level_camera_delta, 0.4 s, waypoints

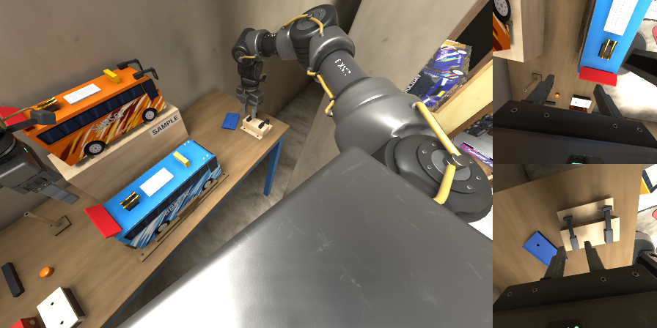R 14 548 654, 0 100 0, 78 0 -63, 36. L -408 358 183, 0 100 0, 78 0 -63, 76. Base. Camera 630, 0 83 56, 100 0 0

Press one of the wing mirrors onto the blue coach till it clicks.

R500525500500500500500 L500500500 B500500500
